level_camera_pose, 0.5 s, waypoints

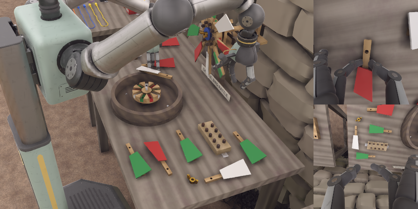R 280 677 951, 0 100 0, -51 0 86, 24, tips 0 -22 145, 23 100 131, 0 19 146, -23 100 131. L -21 1030 1611, -1 100 -4, -14 4 99, 9, tips 0 14 143, 23 -91 138, 0 -12 146, -23 -92 137. Base. Camera 1049, 0 63 77, 100 -1 0
R570669488500600500449500586024t500500500i500500500m500500500r500500500 L495758653499600496486504599009t500500500i500500500m500500500r500500500 B500500500

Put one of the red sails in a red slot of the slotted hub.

Ri500503497m500501500r500503497 L495747653499600496486504599000t500472483i500513507m500543468r500513507
